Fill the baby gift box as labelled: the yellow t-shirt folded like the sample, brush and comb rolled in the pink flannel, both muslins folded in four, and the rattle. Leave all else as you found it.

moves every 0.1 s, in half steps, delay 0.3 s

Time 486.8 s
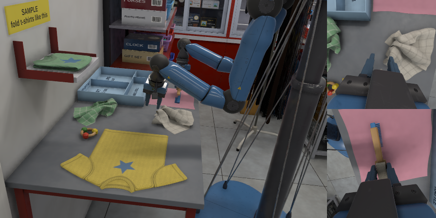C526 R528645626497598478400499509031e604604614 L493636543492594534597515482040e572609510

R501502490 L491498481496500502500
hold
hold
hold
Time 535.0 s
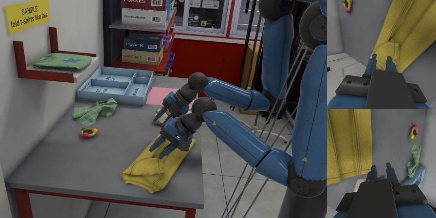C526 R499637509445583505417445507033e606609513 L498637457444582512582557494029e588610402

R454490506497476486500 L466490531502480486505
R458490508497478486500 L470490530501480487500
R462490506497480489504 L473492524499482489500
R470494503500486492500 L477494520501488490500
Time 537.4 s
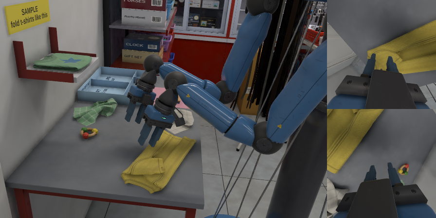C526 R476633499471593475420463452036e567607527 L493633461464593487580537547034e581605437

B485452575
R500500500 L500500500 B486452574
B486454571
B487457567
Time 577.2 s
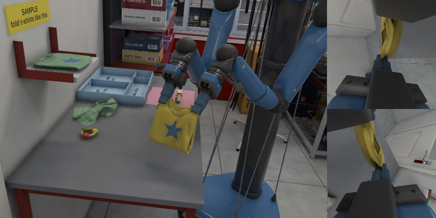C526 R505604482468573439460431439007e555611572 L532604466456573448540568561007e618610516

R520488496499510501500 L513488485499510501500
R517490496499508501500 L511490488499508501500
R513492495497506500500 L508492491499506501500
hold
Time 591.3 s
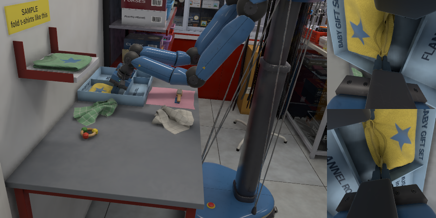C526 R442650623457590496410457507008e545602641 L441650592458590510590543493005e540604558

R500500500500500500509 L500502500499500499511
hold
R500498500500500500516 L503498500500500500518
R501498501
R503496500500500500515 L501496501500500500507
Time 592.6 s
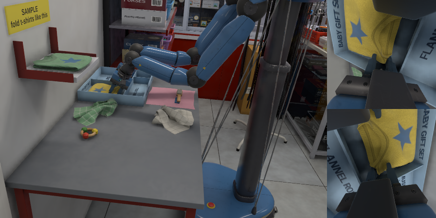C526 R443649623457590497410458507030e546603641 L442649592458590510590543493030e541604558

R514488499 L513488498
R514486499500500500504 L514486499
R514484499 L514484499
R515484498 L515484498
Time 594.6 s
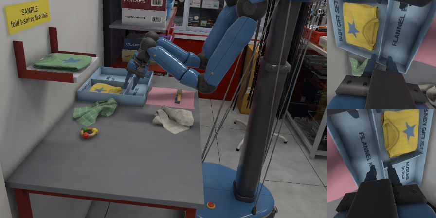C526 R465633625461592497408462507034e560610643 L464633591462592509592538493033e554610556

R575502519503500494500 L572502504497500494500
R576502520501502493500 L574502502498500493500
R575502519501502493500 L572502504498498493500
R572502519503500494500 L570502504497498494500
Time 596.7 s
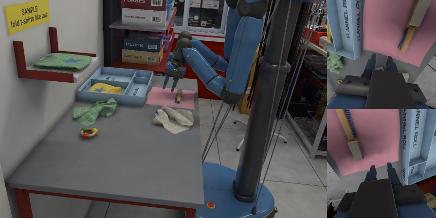C526 R515635638474597502404474507034e599615652 L511635593474596502596526492033e580616546

Re516464503 Le512466490
Re516460503 Le512462490
Re516460503 Le512462490
Re516460503 Le511462491
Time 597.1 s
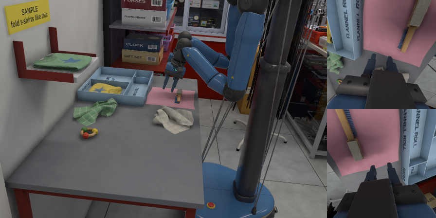C526 R515635638474597502404474507034e602608652 L511635593474597502596526492033e582609544

Re511462502 Le510464492
R500498500e510466501 L500498500e508468494
Re509472502 Le505474494
R501498501e507480501 Le504480496
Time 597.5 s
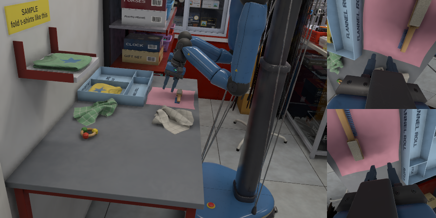C526 R515635638474597502404474507034e605599653 L511635593474597502596526492033e585600542

Re503488500
hold
hold
hold
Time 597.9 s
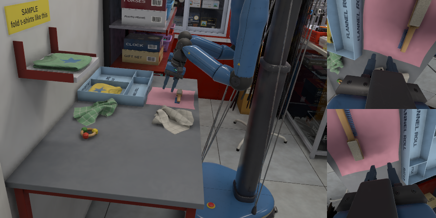C526 R515635638474597502404474507034e606595653 L511635593474597502596526492033e585596541

B496498500
B486494500
B473489500
B463485501
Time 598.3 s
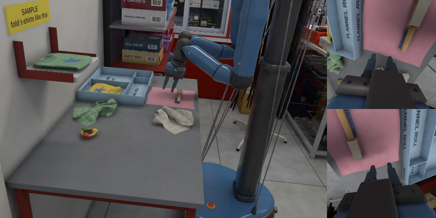C526 R515635638474597502404474507034e606595653 L511635593474597502596526492033e586596541

B456483501
B454482501
L503498500 B458483501
B467486501
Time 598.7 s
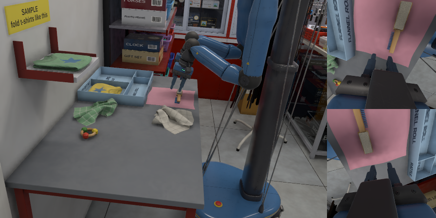C526 R527635642475597502404474507034e617595657 L524635597474597502596526492033e596596544

B478491500
B490496500
hold
hold
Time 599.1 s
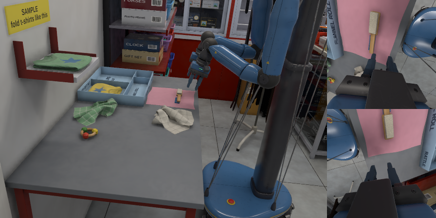C526 R548634648474596502404474507034e638595663 L544634603473596501596527492033e618596551

hold
hold
R504498501
hold
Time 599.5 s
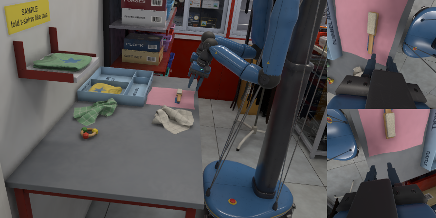C526 R547635647474597502404474507034e639595663 L543635602474597502596526492033e618596551

hold
hold
R500508494500500497497 L498508493500500497500
R502514489500500492500 L501514484500500492497
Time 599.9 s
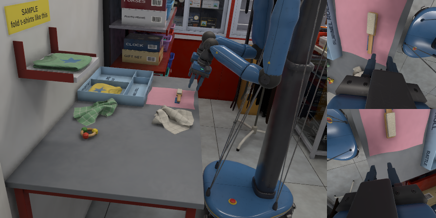C526 R547634648474597502404474507034e639595663 L544635603474596502596526492033e618596551

R503520484499500489500 L500520479499500489500
R503522481499500489496 L499524475499500489500
R502526480499500489500 L499526472499500489500
R502528480498500487500 L500526470498500487496
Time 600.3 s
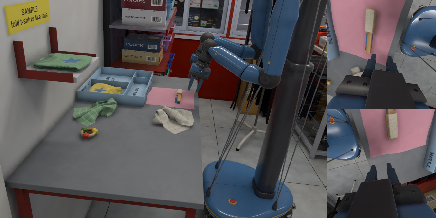C526 R547638646479598502402479507031e636595663 L544638600479598501597521492033e618596551

R503528479499500486500 L499528472499500486500
R502526480499500486496 L499528472499500486500
R502526483498500487500 L500526476499500489500
R503526484498500490500 L500524479498500490496
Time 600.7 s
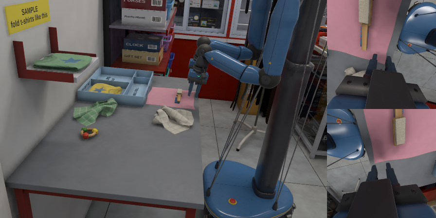C526 R548644641489599501401489507028e631596662 L543644593489599501599511492026e618596552

R502522489500500492500 L501522484500500492500
R501518493500500494500 L501520490500500494500
R501516496498500496500 L500516494498500496500
R501514499 L500514497
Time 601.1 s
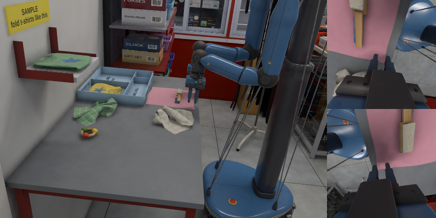C526 R548649638497600501400497507024e626596661 L543649589497600501600503492022e616596552

R500514500 L499514499500500497500
R500514500501500499500 L500514500
R500510500 L500510500
R501506499 L500506500
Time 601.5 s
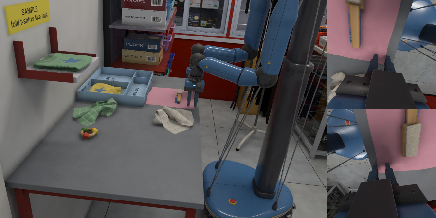C526 R548653637499600500400499507024e625596661 L543653588499600500600501492022e616596553

R501504499499500499497 L501504499
R500504500499500499496
R500504500500500500508
hold
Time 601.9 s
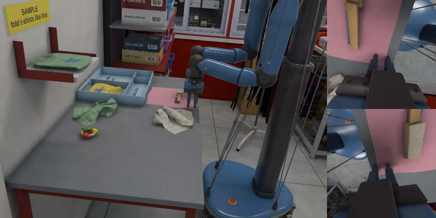C526 R548654637500600500400500507024e625596661 L543654588500600500600500492022e615596553

hold
hold
hold
hold
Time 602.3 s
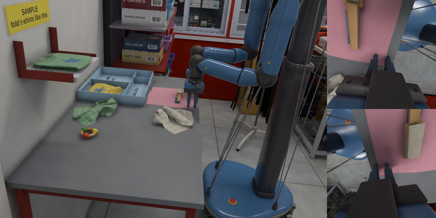C526 R548654637500600500400500507021e625596660 L543654588500600500600500492022e615596553

R500504500500500500497 L500504500500500500496
hold
hold
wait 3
R500504500500500500497 L501504499500500500497
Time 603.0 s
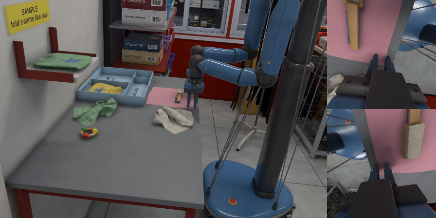C526 R548654637500600500400500507019e625596660 L543654588500600500600500492021e615596553

hold
hold
hold
R501504501499500499497 L500504500499500499497
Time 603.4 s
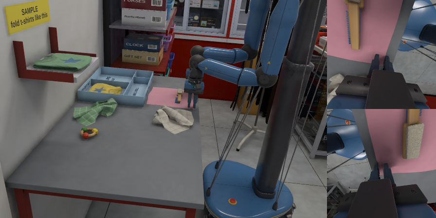C526 R548654637500600500400500507016e625596660 L543654588499600500600501492016e615596553

L500504500499500499497
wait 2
R500504500501500499493 L501504499500500500493
R500504500501500499493 L501504499500500500493
hold
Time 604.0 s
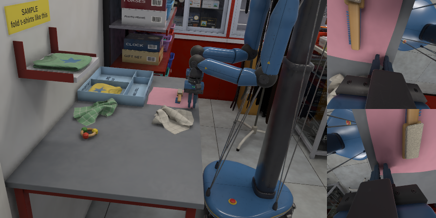C526 R548654637500600500400500507014e625596660 L543654588500600500600500492014e615596553

hold
R501504501500502500495
hold
R501504501500500500500
hold
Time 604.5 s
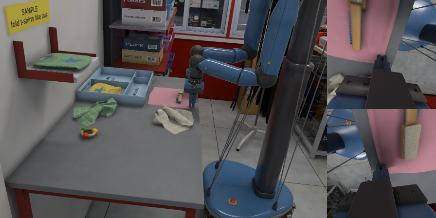C526 R548654637500600500400500508004e624596660 L543654588500600500600500492005e615596553

hold
hold
hold
hold
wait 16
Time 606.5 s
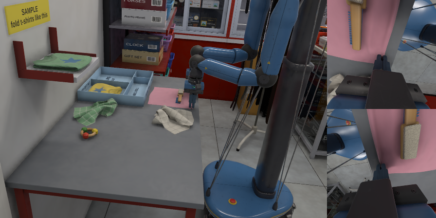C526 R548654637500600500400500508002e625596660 L543654588500600500600500492005e615596553

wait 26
R501500501 L501502499
R503498500 L503498500
R503496500 L503496500
R504492498 L506494500500500500495
R507492498 L507494501
R508494500 L508494500
R508496500 L508494500
R510496498 L511496499
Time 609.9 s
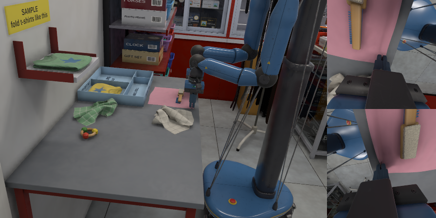C526 R549653636500600500400500508002e626596661 L544653588500600500600500492003e616596553

R511496499 L511496499
R511498499 L511496499
R510498498 L511498499
R507498498 L508498500
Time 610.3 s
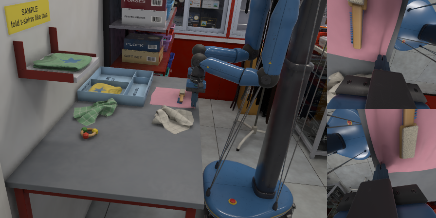C526 R551652636500600500400500508002e627596661 L546652588500600500600500492002e617596552

hold
hold
R500500500
hold
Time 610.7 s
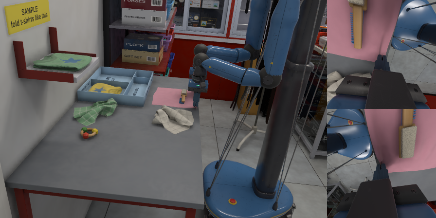C526 R553652636500600500400500508002e629596662 L548652588500600500600500492002e619596551

R500498500
R500496500 L500496500
R497492500 L497490500
R497488500 L494486500500500497500
R494486500500500497500 L494484500
R494486500 L494484500
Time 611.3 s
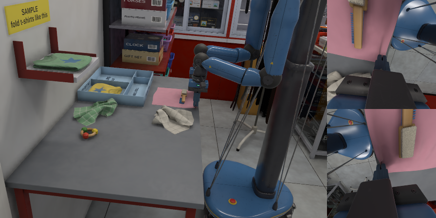C526 R553651636500600500400500508002e629596662 L548651588500600500600500492002e619596551

R494484500 L494484500500500497500
R492482500500500497500 L492484500
R489482501500500494500 L486482501500500497500
R485482502500500494500 L482480502500500494500
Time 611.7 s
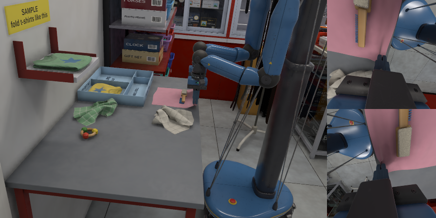C526 R552648636501600500400501508002e627596661 L547648588502600500600498492002e617596552

R480482501500500494500 L479482502498500493500
R479486502501500493500 L476486503498500493500
R479490502501500493500 L476490503500500492500
R477494501500500492500 L476494503500500492500
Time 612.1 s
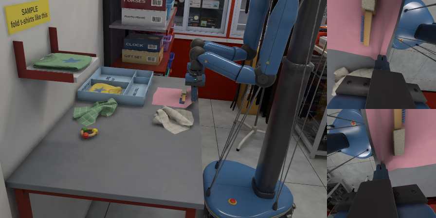C526 R549645636504600499400504508002e623596660 L544644588504600500600496492002e613596554

R477498501500500492500 L476500503501500493500
R477500501500500492500 L476502503500500492500
R476500503500500492500 L475502501498500490500
R476500503500500492500 L477502501500500492500
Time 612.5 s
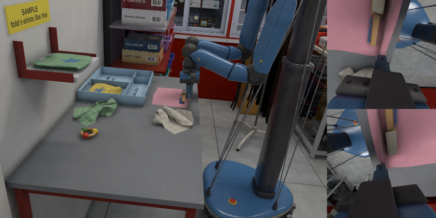C526 R545642637510599500401510508002e615595658 L539642589510599499599490492002e605595558

R479500502500500492500 L479504502500500492500
R483500501500500492500 L480508501500500492500
R484504499498500490500 L483510501500500492500
R486508501498500490500 L486512501500500492500
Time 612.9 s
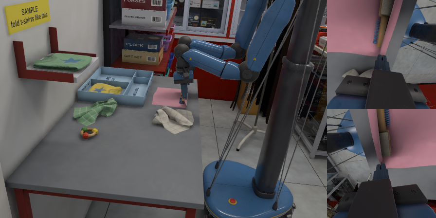C526 R539642637517599499402517507002e607594656 L533643589517599499598483492002e597594560

R486512501500500492500 L485516502500500492500
R486514501500500492500 L486518501500500492500
R490512502500500492500 L489516501498500493500
R492510500500500494500 L490514502500500494500
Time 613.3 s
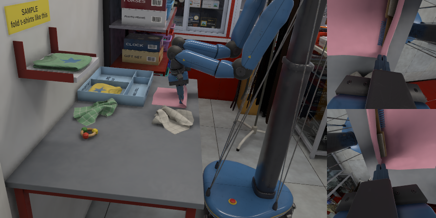C526 R536644637524597498403524507002e599592655 L529645589524597498597476492002e590592562

R494508500500500497500 L494510500500500494500
R497504500 L496504499
hold
hold
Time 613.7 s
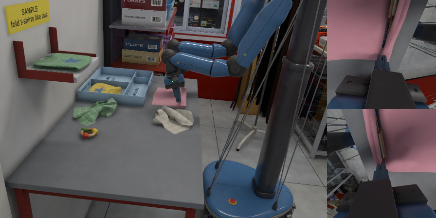C526 R533647637530595498405530507002e593590654 L526649590530595498595469492002e583589564

hold
hold
hold
R500500500500500500510 L500500500500500500510
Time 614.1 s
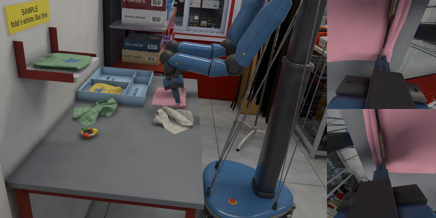C526 R533647637530595498405531507002e593590654 L526649590531595498595469492002e583589564

R500500500500500500506 L500500500500500500507
hold
hold
hold
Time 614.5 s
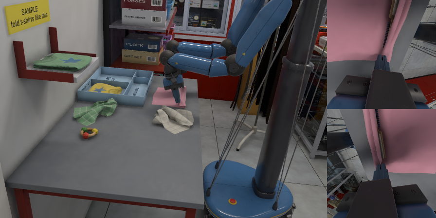C526 R533647637530595498405531507002e593590654 L526649590531595498595469492002e583589564

hold
R500498500500500500507 L500498500500500500506
hold
hold
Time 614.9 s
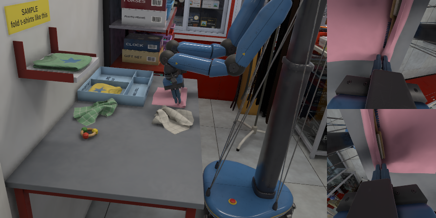C526 R533647638530595498405531507006e593590654 L526649590531595498595469492007e583589564

R500500500
hold
hold
R500500500500500500507 L500500500500500500507
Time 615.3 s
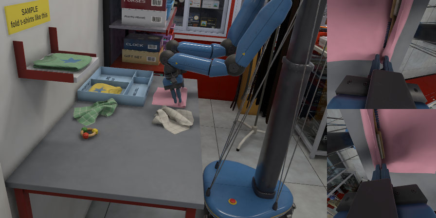C526 R533647638530595498405531507012e593590654 L526649590531595498595469492013e583589564

hold
R497500500
L497498500
R494500500 L494500500499500501500
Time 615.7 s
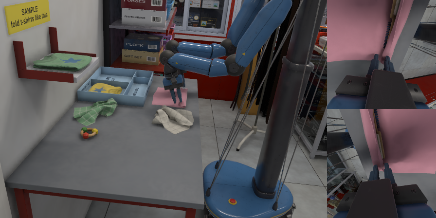C526 R532647638531595498405531507020e593590654 L526649590531595498595469492020e583589564

R490500502 L492500500500500503500
R487500502500500503503 L489500501500500503500
R486500501500500506500 L486498501502500504500
R486500501500500506500 L485498502500500506500
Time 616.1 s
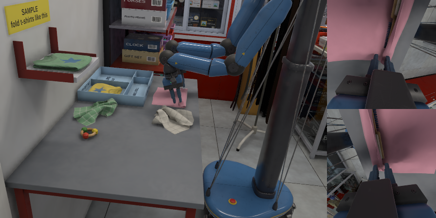C526 R532647638531595498405531507020e592590654 L525649590531595497595469492020e582589565

R483500501500500506500 L485496502500500506500
R479500502500500506500 L482496502500500506500
R478498504500500506500 L480496501500500506500
R475498504502500507500 L477496501500500508500
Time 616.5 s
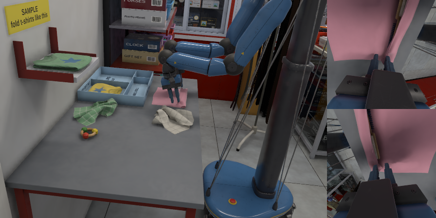C526 R529647638528596498404528507023e591589654 L522649590528596498596472492020e581588565

R473498503500500508500 L473496503500500508500
R470498503499500510500 L470496503500500508500
R468498506501500511500 L468496503502500510500
R465498506501500511500 L468496503501500511500
